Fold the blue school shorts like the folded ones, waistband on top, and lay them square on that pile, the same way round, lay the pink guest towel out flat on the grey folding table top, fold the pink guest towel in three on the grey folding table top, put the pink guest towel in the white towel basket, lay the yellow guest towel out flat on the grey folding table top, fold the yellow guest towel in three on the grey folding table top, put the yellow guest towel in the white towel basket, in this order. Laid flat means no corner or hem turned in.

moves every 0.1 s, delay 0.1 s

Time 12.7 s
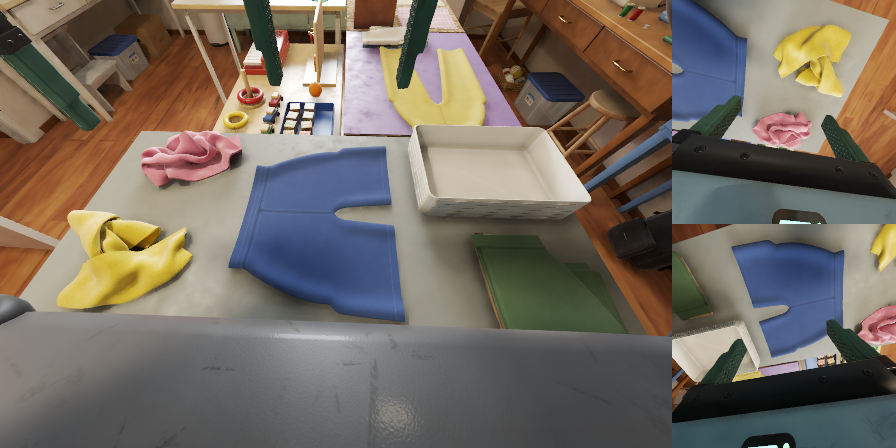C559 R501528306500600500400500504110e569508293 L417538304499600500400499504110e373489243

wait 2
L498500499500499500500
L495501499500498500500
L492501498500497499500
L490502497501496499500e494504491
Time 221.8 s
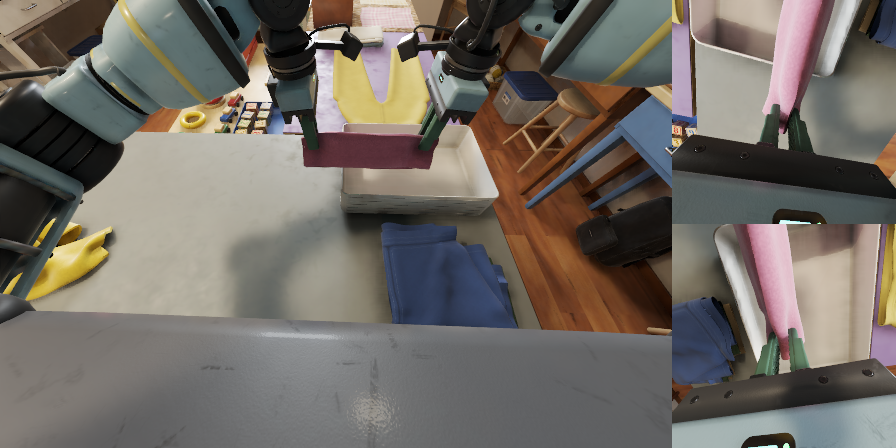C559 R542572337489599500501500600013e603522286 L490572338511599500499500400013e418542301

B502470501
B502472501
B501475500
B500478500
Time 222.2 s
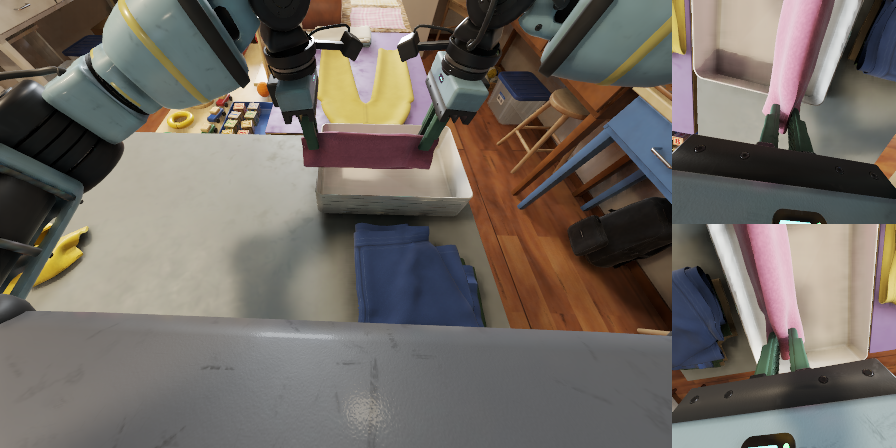C559 R542572337488599500501500600013e604522285 L490572338511599500499500400013e418542301

B500482500
B501485501
B501489500
B501492500
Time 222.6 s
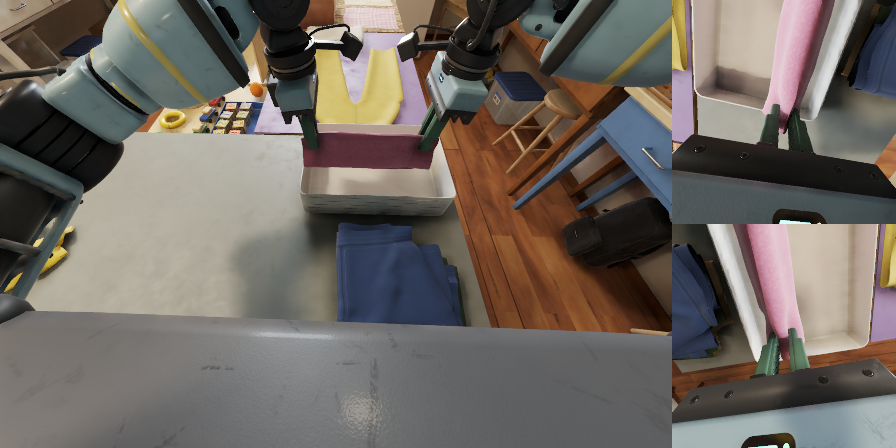C559 R542572337488599500501500600013e605522286 L490572338511599500499500400013e419542301

hold
hold
hold
hold
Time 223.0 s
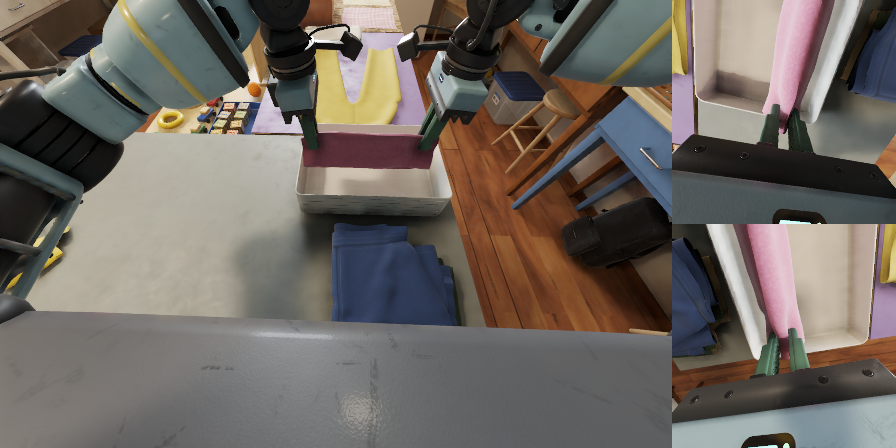C559 R542572337488599500501500600013e605522286 L490572338511599500499500400013e420542301

hold
R502503499502500500500 L502503499502499500500
R502506498504500499500 L502506499504500501500
R503508498506500498500 L503508499506500501500
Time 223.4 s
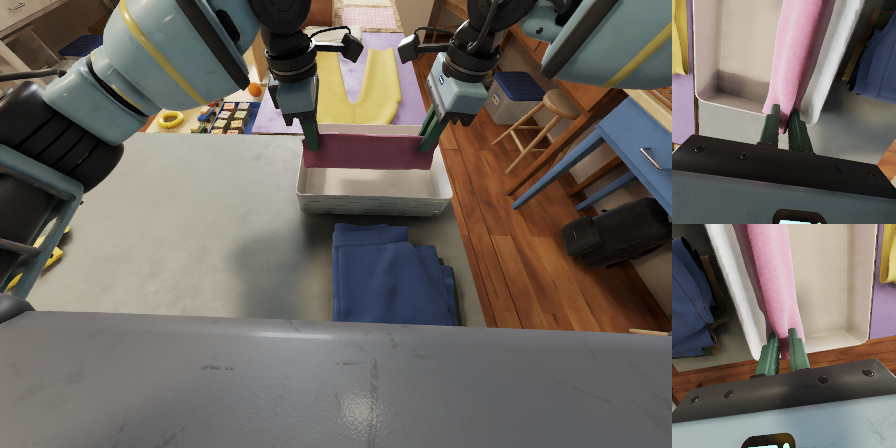C559 R542573337489599502501498600013e606522285 L490573338511599502499502400013e419542301

R503509498507500498500 L503509499506500501500
R503511498507500499500 L503511499507499501500
R503512499507501499500 L503512499508499501500
R502514499508501498500 L503513499508500502500
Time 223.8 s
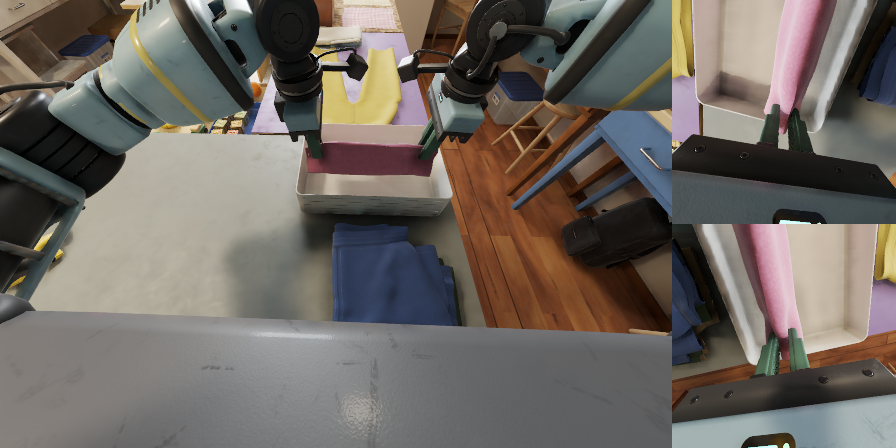C559 R543578336491599512502488599013e609524283 L491577337509599512499512401013e418544301

R502515500509500498500 L502515500508500502500
R502518500509500498500 L502518501509501501500
R502521501508501499500 L501521501510500501500
R501523502509501499500 L501522502510500501500
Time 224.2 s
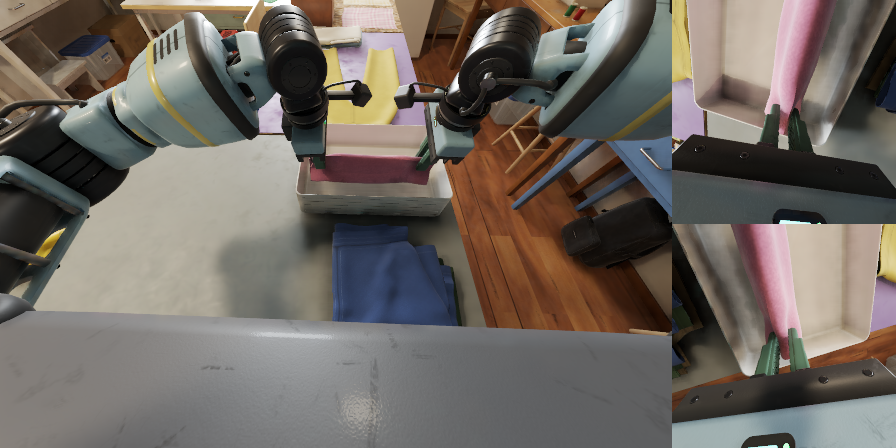C559 R544585336494597524502476597013e612526282 L492584337507597523498524403013e417548300

R501522505509501499500 L501522505509500500500e497508498
R501520510506500499500 L501520510506500500500
R501516515503500499500e494506505 L500516515504500500500
R501513518e492503506 L501513519
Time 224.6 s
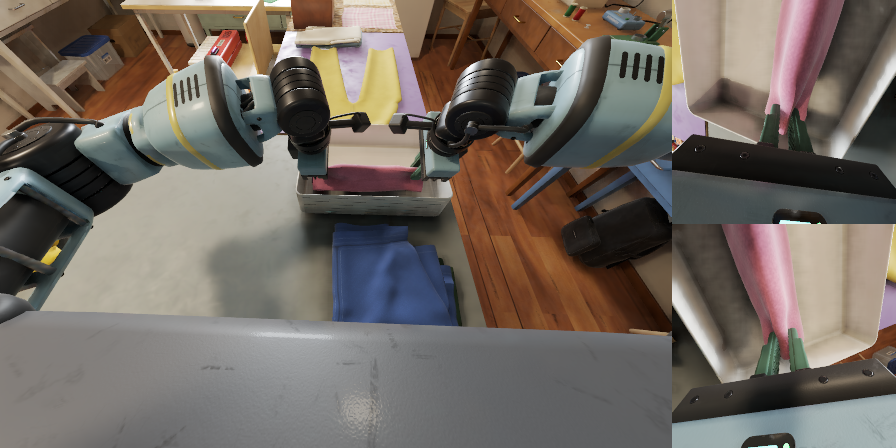C559 R545594340495594533502467594013e613531282 L493593341506594533498533406012e416552299

R500510519 L501510519
R501508512497500500500 L500507513497500500500
R500506505494500500500 L499506506494500500500
R500506501492500500500 L500505502493500501500
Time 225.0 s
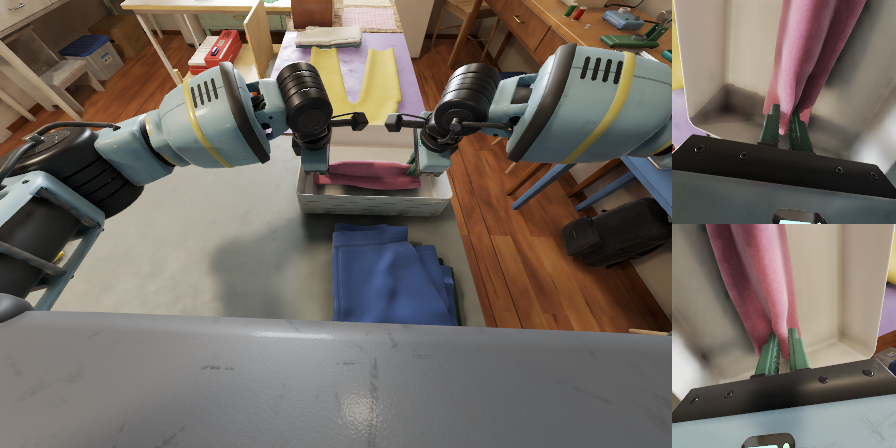C559 R545598346496595531502469595013e610533284 L493597347506595530498530405012e418553299

R500507500491500500500 L500505501492500501500
R501507500491500500500 L500505501492500500500
R501508499491500500500 L500506501492500500500
R500508499491500500500 L499506500491500501500
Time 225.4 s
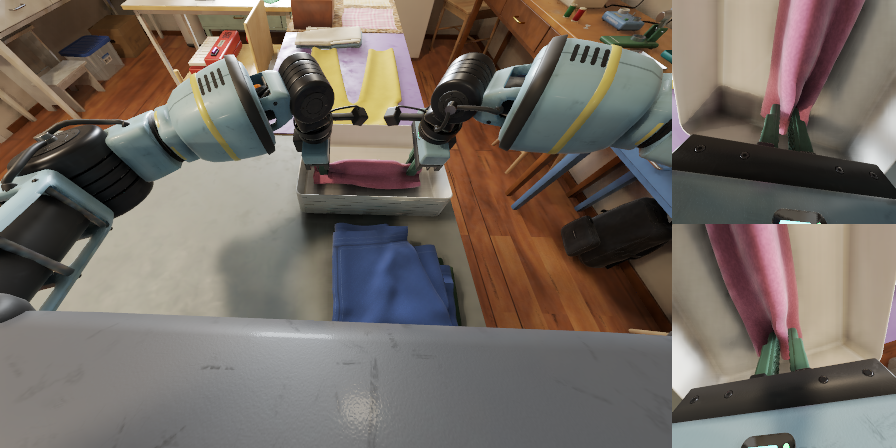C559 R545599347495598521502479598013e607533287 L493598348506598520498521402012e421553300

R500508499491500500500 L499506500491500501500
R501508498491501500500 L499506500492500500500
R501508497492501500500 L499506500494500500500
L499506500495500501500
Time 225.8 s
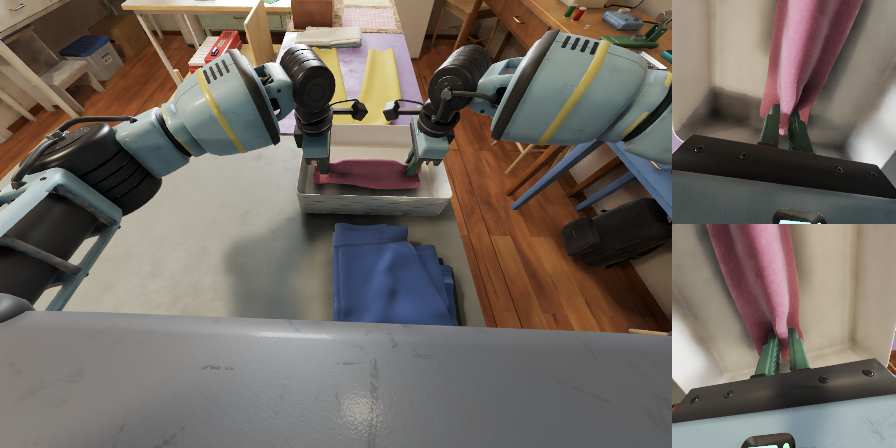C559 R544599347494599511503489599013e604534288 L493598348507599511497511401012e425553301

hold
hold
hold
R502502498497500499500 L498503499497500501500
R503499498495500499500 L497501499496500501500
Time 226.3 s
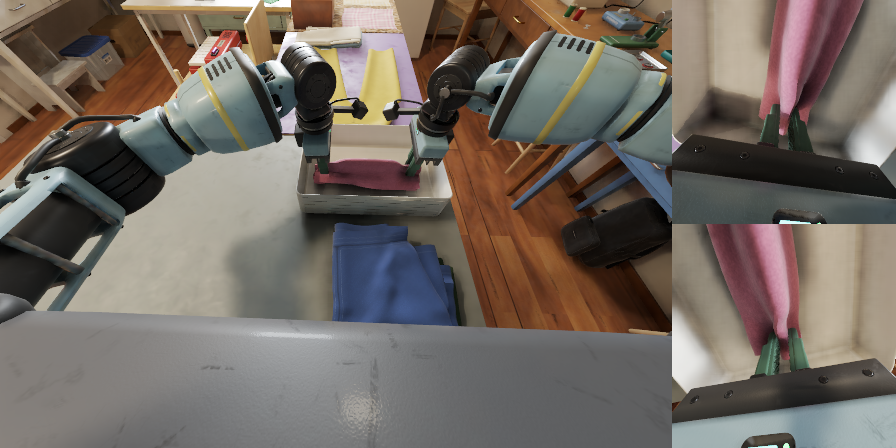C559 R544600347494599509503491600013e603534289 L493598348506599508497509400012e426553301

R503497497494499499500 L498499498494499501500
R502497496494499499500 L498498497494499501500
R501498494493500499500 L498499496493500501500
R501500494493500499500 L499500495493500501500
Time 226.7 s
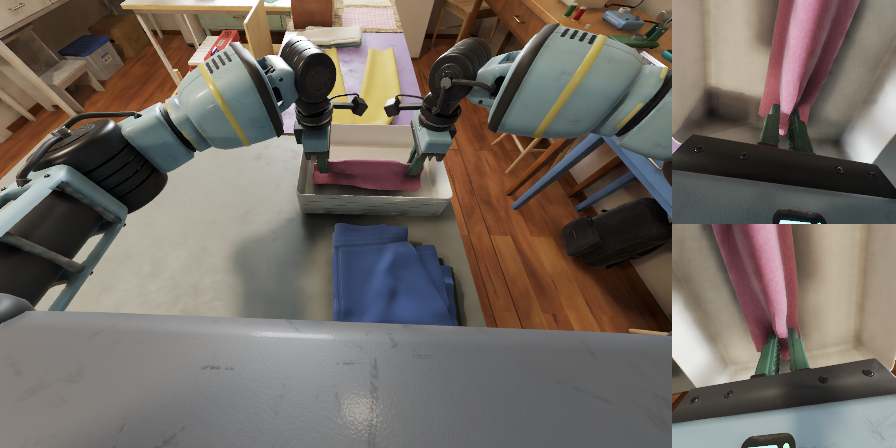C559 R545598346495600502502498600013e601534289 L493597347506600503498503400012e427552301

R501502492493500500500 L499501494493500501500
R501502491493500500500 L499501492493500501500
R501502490493500499500 L499501491494499501500
R500503490494500499500 L499502490494499500500
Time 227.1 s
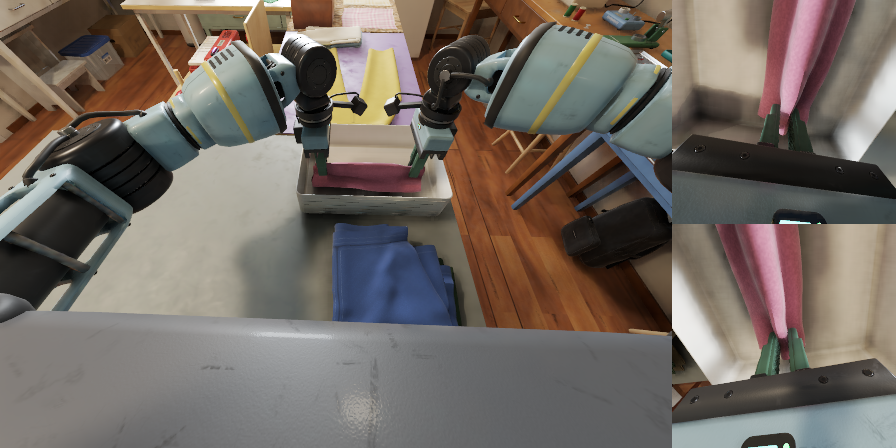C559 R545598343495600493502507600013e600534290 L493597344505600493497493400012e429552301

R500503490495500500500 L499503491494500500500
R501502492495501500500 L499503491495500501500
R501502495 L500502494497500501500
hold
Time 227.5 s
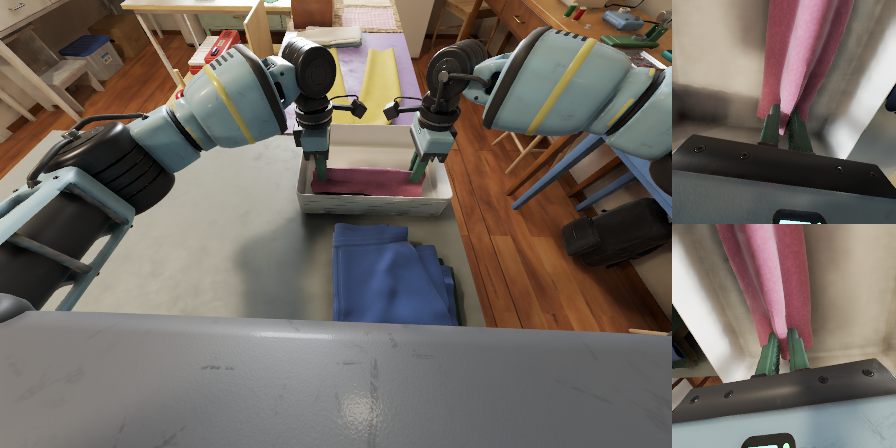C559 R545598339495599486502514599012e600535290 L492598341505599487498487401012e429553301

hold
hold
R500500500504499500500 L499502500503500500500
R500500500508499500500 L500502500506500500500e492498500
